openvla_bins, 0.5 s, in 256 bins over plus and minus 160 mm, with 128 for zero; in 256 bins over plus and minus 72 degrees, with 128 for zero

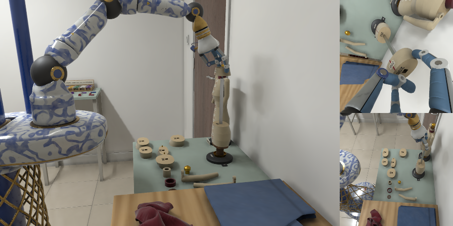R 200 -178 1151, 42 86 29, 90 -44 0, 68, tips 0 28 101, 45 21 148, -44 21 148. Base. Camera 533, -2 -97 -26

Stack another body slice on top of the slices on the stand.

128 136 131 128 128 128 96 128 128 128 128 128 128 128 128 128 128 128 128
